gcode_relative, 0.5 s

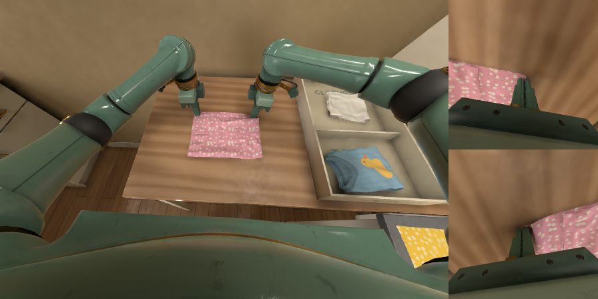R 543 -86 16, -5 12 -99, -100 0 5, 1. L 542 127 17, -4 -8 -100, 100 0 -4, 2. Base. Head 3 64. Camera 168 4 460, 44 3 -90, 6 -100 0

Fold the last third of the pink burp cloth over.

T1 G91 G1 X-11.1 Y-1.3 Z27.4 A0.5 B-4.3 C-0.3 S1.5
T2 G91 G1 X-13.2 Y0.2 Z28.5 A-0.3 B-4.3 C0.1 S0.0
